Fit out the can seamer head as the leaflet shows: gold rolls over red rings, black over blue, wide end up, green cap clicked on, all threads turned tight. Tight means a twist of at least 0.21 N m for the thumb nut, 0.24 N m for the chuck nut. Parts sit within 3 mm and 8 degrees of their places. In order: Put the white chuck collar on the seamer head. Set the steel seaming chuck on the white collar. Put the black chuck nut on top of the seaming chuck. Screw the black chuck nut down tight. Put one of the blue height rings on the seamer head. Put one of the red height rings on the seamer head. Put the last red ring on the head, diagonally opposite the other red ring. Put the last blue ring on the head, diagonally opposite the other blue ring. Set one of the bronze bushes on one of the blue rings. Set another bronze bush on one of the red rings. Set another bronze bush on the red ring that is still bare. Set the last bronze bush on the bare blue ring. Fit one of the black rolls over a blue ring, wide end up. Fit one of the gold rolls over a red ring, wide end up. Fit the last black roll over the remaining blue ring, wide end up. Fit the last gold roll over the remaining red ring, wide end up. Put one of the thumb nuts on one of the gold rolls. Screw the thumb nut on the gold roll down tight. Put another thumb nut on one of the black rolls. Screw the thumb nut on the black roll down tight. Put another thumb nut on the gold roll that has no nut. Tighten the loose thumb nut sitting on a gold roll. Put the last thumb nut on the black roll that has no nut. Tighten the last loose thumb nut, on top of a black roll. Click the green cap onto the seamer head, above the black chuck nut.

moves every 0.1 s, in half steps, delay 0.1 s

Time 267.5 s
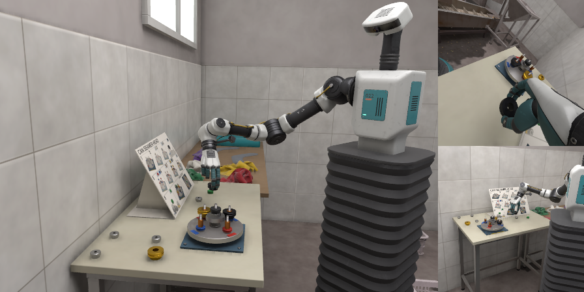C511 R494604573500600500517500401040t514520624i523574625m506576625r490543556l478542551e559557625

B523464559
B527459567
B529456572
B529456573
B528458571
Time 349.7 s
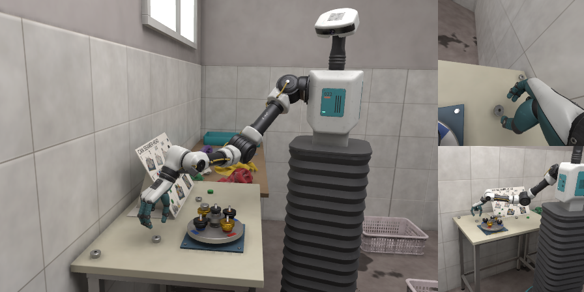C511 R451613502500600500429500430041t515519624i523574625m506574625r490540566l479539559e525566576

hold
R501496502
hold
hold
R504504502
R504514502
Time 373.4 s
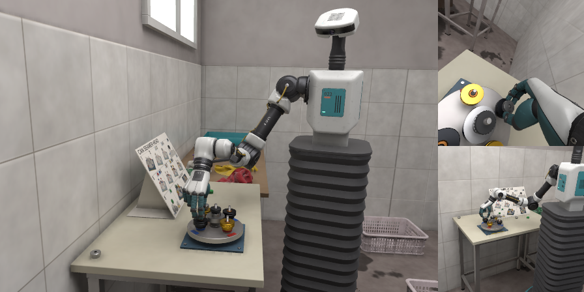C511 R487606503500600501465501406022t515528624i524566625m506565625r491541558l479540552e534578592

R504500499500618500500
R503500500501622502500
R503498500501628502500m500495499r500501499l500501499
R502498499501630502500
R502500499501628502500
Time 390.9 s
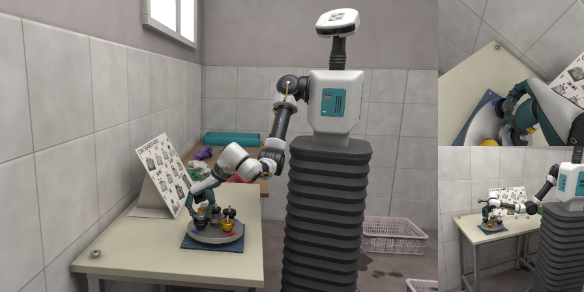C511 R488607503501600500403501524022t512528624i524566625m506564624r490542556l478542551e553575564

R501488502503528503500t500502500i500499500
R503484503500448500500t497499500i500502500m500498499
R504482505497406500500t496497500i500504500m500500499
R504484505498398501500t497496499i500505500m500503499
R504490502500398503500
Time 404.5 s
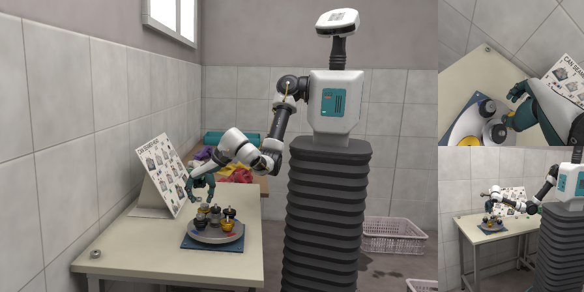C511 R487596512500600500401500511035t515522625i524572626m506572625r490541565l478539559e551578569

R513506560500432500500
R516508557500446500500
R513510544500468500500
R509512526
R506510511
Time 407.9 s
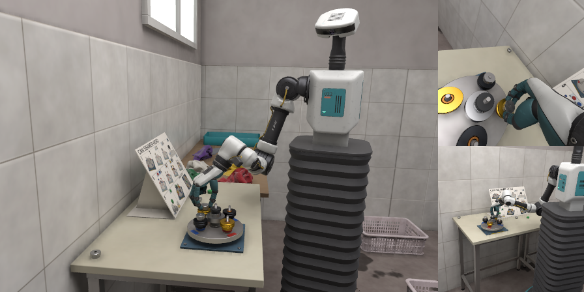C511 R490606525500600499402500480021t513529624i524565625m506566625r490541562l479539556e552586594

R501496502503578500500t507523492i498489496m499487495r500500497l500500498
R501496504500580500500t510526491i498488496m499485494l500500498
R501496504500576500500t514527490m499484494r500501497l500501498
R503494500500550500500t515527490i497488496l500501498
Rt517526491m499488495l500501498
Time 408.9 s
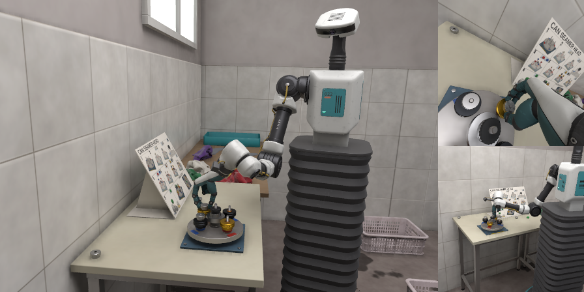C511 R490606524500600500412500547021t513529624i524564625m506566625r490543556l478542551e553582578

hold
hold
R503494503t512526491i498487496m499487495
Rt513527490m499486494
hold
R503494503
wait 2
Rt507514496i498493498m500493497
Rt499500500i499500500m500499500
Rt500498500i500502500m500502500
Rt501496500i500504500m500504500
Rt502494500i500506500m500507500r500499502l500499501
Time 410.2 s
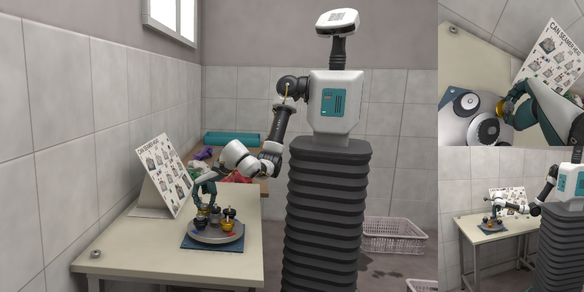C511 R490606525500600500412500547026t512526624i525566625m506567625r490543556l478542551e553582578

Rt502495500i499506500m500504500r500500504l501497503
Rt501497500i499503500m500502500r500499504l501498505
Rt501500500i499501500r500497504
R503492500r500498504l500500502
R503484500r500498504l500500502
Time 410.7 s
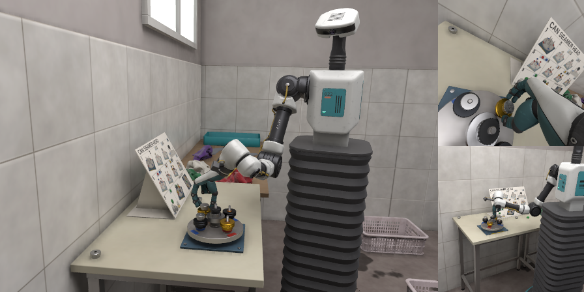C511 R490606525500600500412500548036t515521624i524572625m506572625r490540561l479539556e553582578

R501470502t500497500i500503500m500503500r500500502
R498458501t500497500r500500502l501500502
R490458503504496499500
R474468503509490495500r500500502l500500502
R457480504518482490500
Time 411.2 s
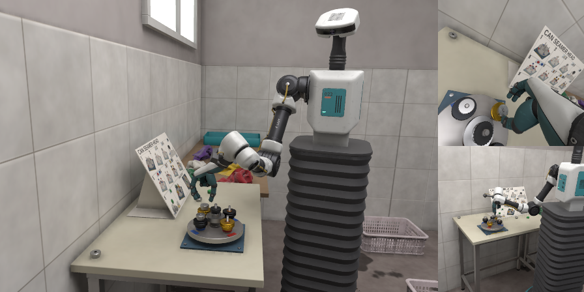C511 R488599525500600501411500546041t515519624i524575625m506575625r490540565l479539558e551581576

R441486504527478488500l500500501
R443490506525478490500
R457494504516482495500
R475496505507488499500
R491500502
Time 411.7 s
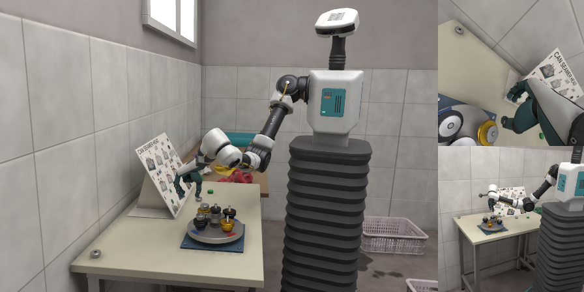C511 R476597527507598519405500530041t515519624i524575625m506575625r490540566l478539559e540575572

R498500501
hold
hold
hold
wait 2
B503500500
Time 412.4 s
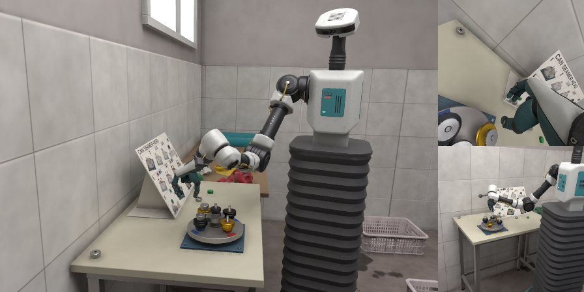C511 R475597527506598520404500529041t515519624i524575625m506575625r490540566l478539559e540574573

B508501500
B514502500
B519502500
B525502500
B530503500
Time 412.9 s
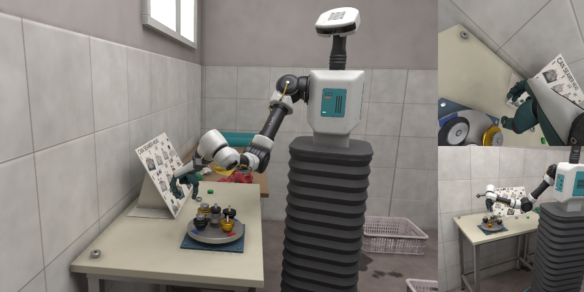C511 R473597519506598520404500529041t515519624i524575625m506575625r490540566l478539559e537574565

B535504500
B539504500
B541504500
B544505500
B547505500
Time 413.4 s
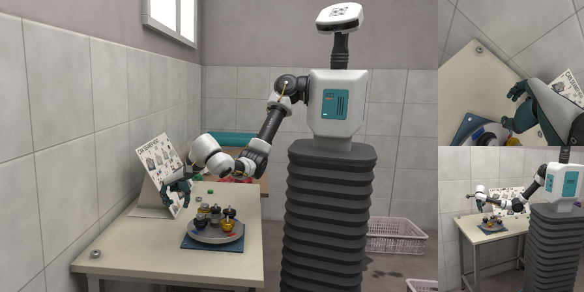C511 R468597501506598520404500529041t515519624i524575625m506575625r490540566l478539559e533574549

B549505500
B549505500
B550506500
B549506500
B548505500
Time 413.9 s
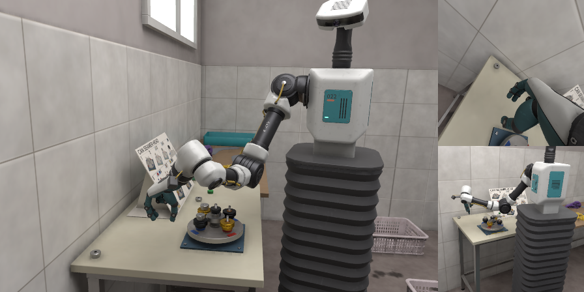C511 R460597472506598520404500529041t515519624i524575625m506575625r490540566l478539559e525574518

B546504500
B544504500
B540505500
B536504500
B532503500
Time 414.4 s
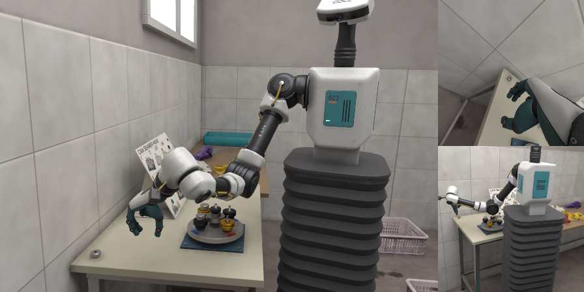C511 R454597452506598520404500529041t515519624i524575625m506575625r490540566l478539559e520574500

B528503500
B522503500
B517502500
B511501500
B505500500
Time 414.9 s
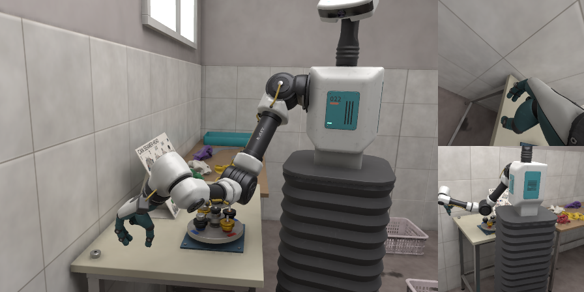C511 R451597440506598520404500529041t515519624i524575625m506575625r490540566l478539559e516575487

hold
hold
hold
hold
hold
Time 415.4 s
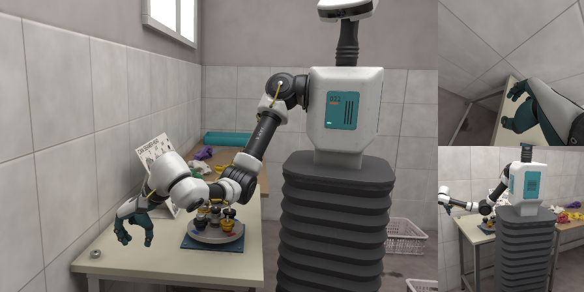C511 R451597439506598520404500529041t515519624i524575625m506575625r490540566l478539559e516574485

E490501
E465506
R503496503 E432512
E399519
E374523
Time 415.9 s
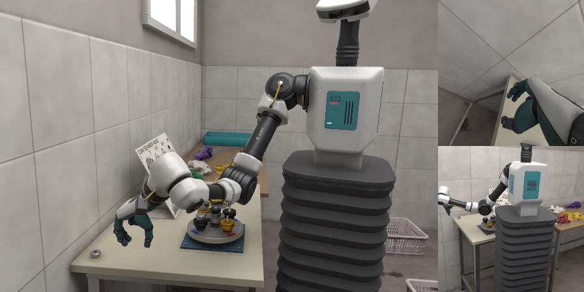C511 R451597439506598520404500529041t515519624i524575625m506575625r490540566l478539559e516574485

E361525
E362525
E378523
E405518
E441511
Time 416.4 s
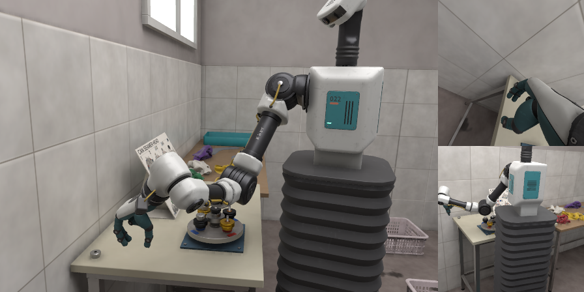C511 R451597439506598520404500529041t515519624i524575625m506575625r490540566l478539559e516574485

hold
hold
hold
hold
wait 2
R501490504
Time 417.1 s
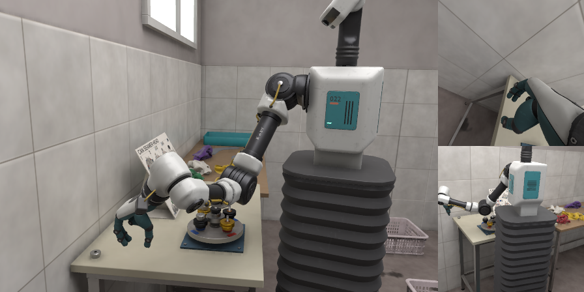C511 R451597439506598520404500529041t515519624i524575625m506575625r490540566l478539559e516574485

R497484507500496500500
R486482516500488500500
R474488530500478500500
R456498547500466500500
R442508561500456500500
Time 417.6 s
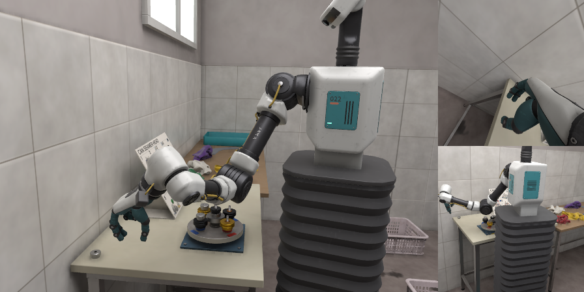C511 R445595445503598521401500515041t515519624i524575625m506575625r490540566l478539559e511575494

R433516570500450500500
R431518570498448500500
R429518571498446500500
R431518570498446500500
R435518568498448500500
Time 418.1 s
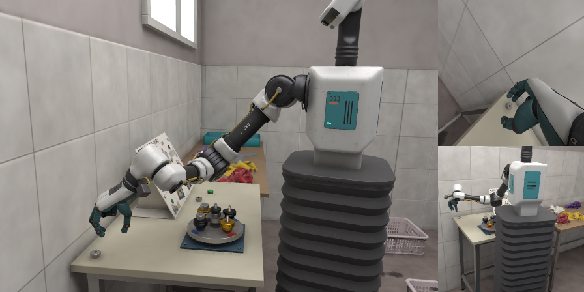C511 R427601463494598520405500470041t515519624i524575625m506575625r490540566l478539559e493564531

R438520563498452500500
R443524557498458500500
R450530548498464500500
R464532533498474500500
R479530521498484500500
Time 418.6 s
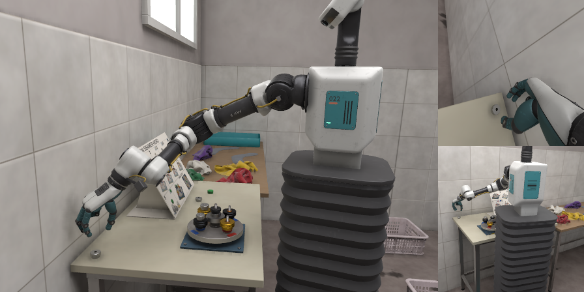C511 R414608475488598517420500440041t515519624i524575625m506575625r490540566l478539559e483541548

R491522509
R499514504
R502504500
hold
hold
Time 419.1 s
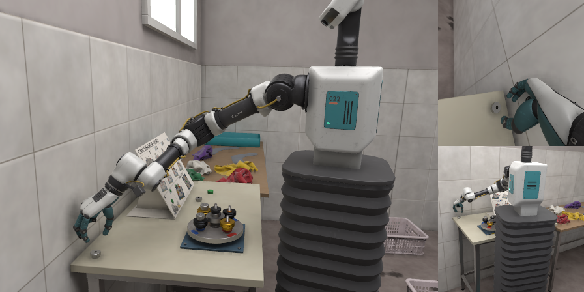C511 R411612477487598515423500437041t515519624i524575625m506575625r490540566l478539559e484544548

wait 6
R502498498
hold
hold
hold
R504504497502498502500
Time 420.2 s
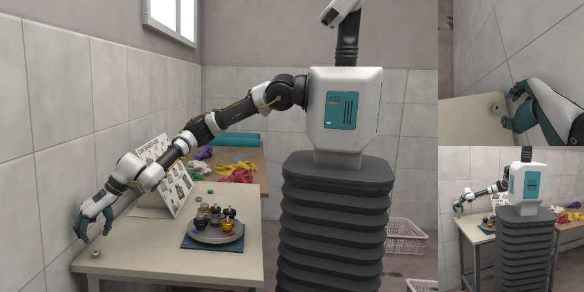C511 R411613477487598515423500437041t515519624i524575625m506575625r490540566l478539559e484545548

R503516495
R503528495
R501536496
R503540495
R504538497
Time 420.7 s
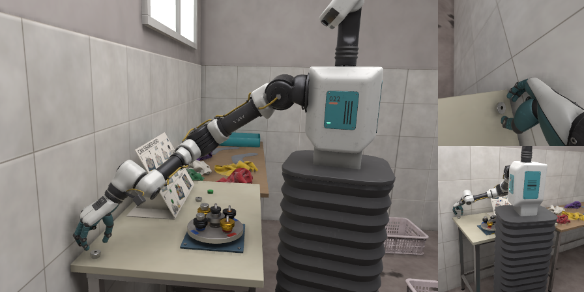C511 R411620476486598516423500436041t515519624i524575625m506575625r490540566l478539559e489555543

R504528499
R502520500t500506500i500494500m500494500
R502512500t500512500i500488500m500488500
R502506500t500512500i500488500m500488500
R502500500t500502500i500499500m500499500
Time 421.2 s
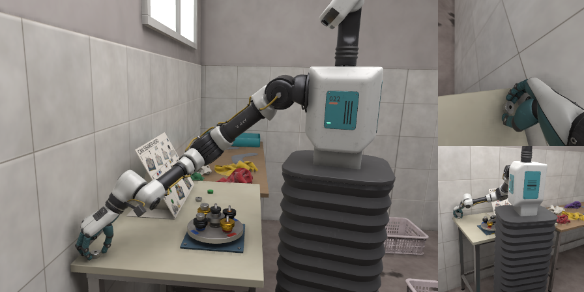C511 R412626476486598516423500436024t515526625i524565626m506566626r490540566l478539559e492560540

Rt501504498i499501499m500500498r500501498l500500499
Rt501509497i499500499m500498498r500500497l501500497
Ri499497499m500496498
Rt500509498i500495499m500494498r500500497l501501497
Rt500508498r500500497l501501497
Rr500500497
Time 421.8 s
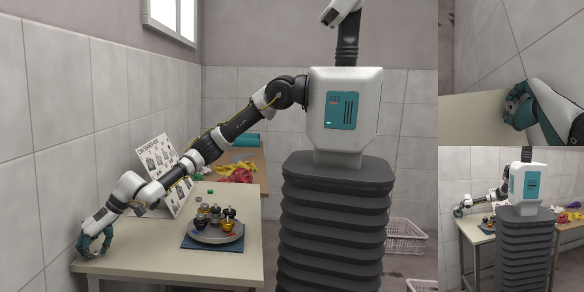C511 R412626476486598516423500436023t515528624i523566625m506567625r490540562l479539556e492560540

Rr500500497l500500498
Rr500501497l500500498
R502492500
R502482500
R502458498500498500500r500501498l500501499
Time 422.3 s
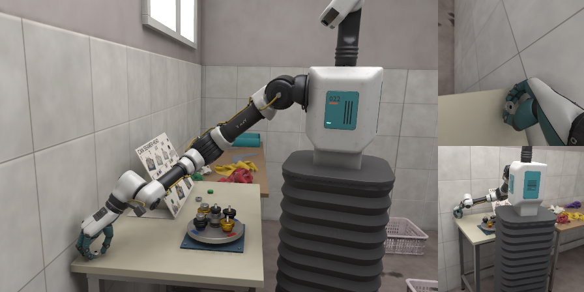C511 R412625476486598516423500436023t515528624i524565625m506567625r490541558l479540553e492559541

R505428493500494500500t500507499i499497500m500495499
R514414484500486500500t500506499m500496499l500501499
R526416470500472500500t500507498m500495499r499501499l500501499
R538430454500458500500t500509498i500496499
R548442441502444498500r499501499
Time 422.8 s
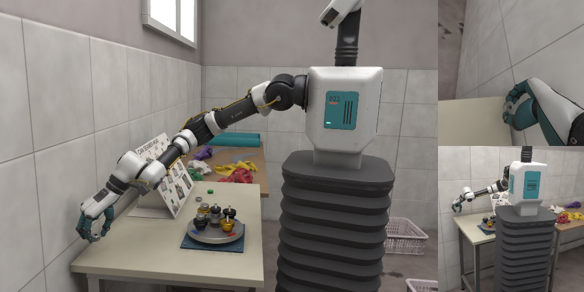C511 R414609472484598514433499426023t515528624i523565626m506567625r490542556l478541551e484544548

R551454434500438498500t500510498i500495499m500493498r500501499
R549464436500440500500
R544472443500444500500t500511498
R543474445500446498500
R541474448500450498500
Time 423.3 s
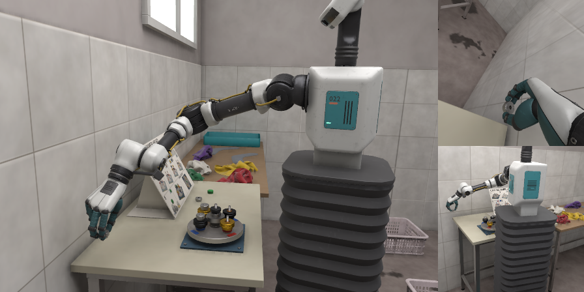C511 R426600456479598506477501403023t515528624i524564625m507566625r490543556l478542551e479533546

R543474447498450500500
R538480452498454500500
R529490464500464500500
R519498477500478500500
R510502488500490500500
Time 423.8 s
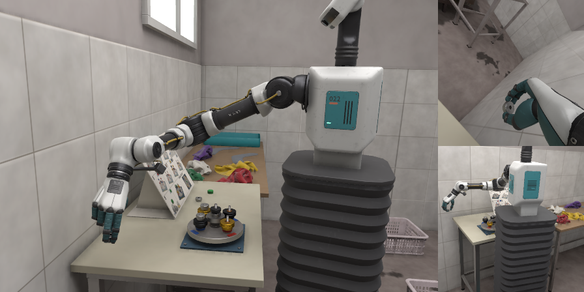C511 R434596445479598497515500401023t515528625i524564625m507566625r490543556l478542551e480543538

R504502497500496500500
hold
hold
hold
B498501499
B490504495
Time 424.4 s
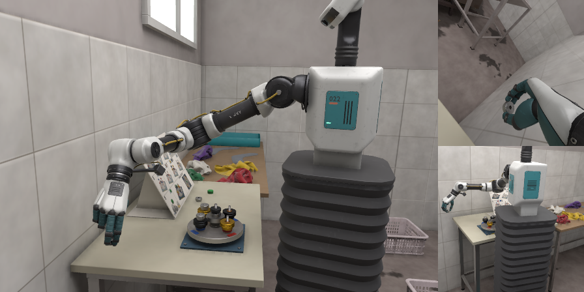C511 R435597444479598496518500402023t515528625i524564625m507566625r490543556l478542551e481546537

B479509489
Rt501511497 B469514483
B460519478
B452522475
B446525472
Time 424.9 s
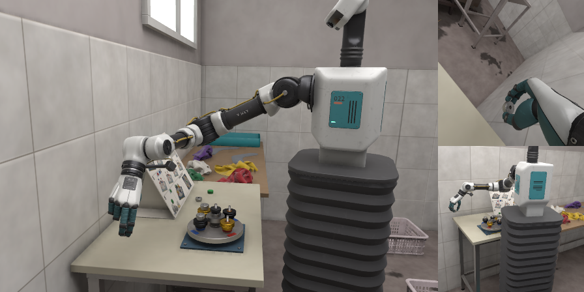C511 R443597465479598498512500401023t515528624i524565626m507566625r490543556l478542551e498544559

B442527469
B440528467
B441528468
B442528469
B447525471
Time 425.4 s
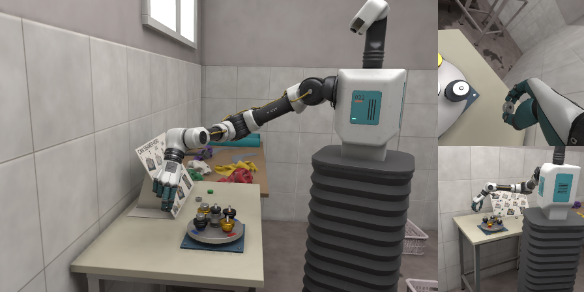C511 R466597506479598500500500400023t515528624i524565626m507566625r490543556l478542551e531546592

B454521475
B461518479
B470514484
B480509489
B491504495
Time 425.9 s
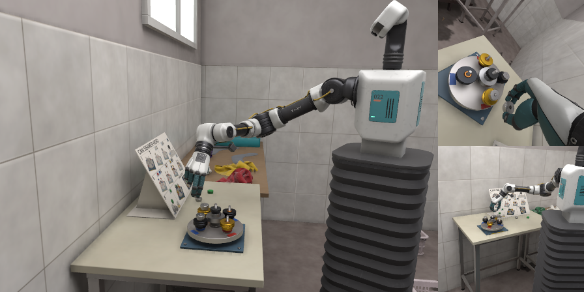C511 R484597533478598502492500400023t515528624i524565626m507566625r490543556l478542551e553546610

hold
hold
hold
hold
hold
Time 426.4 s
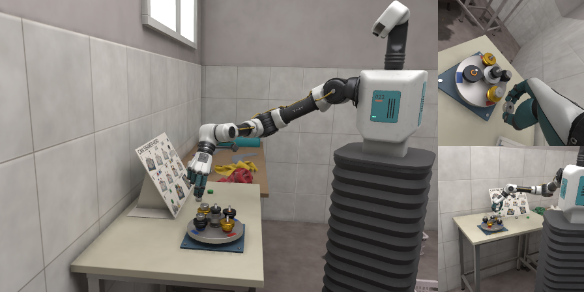C511 R484598534479598502491500400023t515528624i524565626m507566625r490543556l478542551e554546611

hold
hold
hold
hold
hold
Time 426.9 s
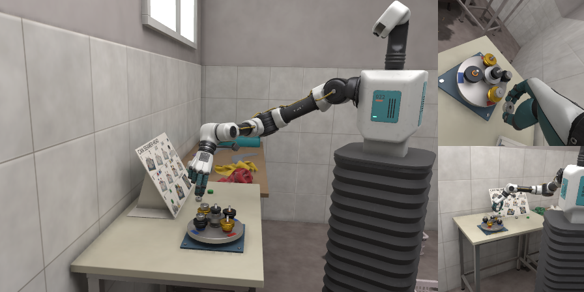C511 R485597534479598502492500400023t515528624i524565626m507566625r490543556l478542551e554545612

E501500
E514497
Rt502511497m499493498 E541492
E575485
E604479
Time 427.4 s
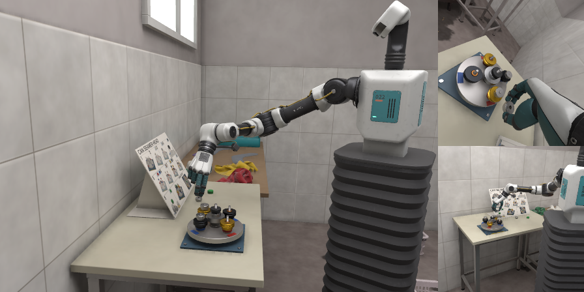C511 R485597534479598502492500400023t516528624i524565626m506566625r490543556l478542551e554546612

E621475
E621475
E604479
E572485
hold
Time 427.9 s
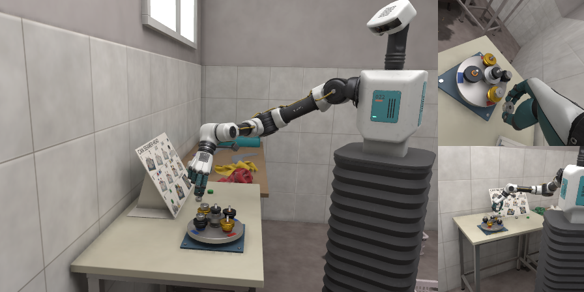C511 R485597534479598502492500400022t516528624i524565626m506566626r490543556l478542551e554546612

hold
Rt499511497m500494498
hold
hold
hold
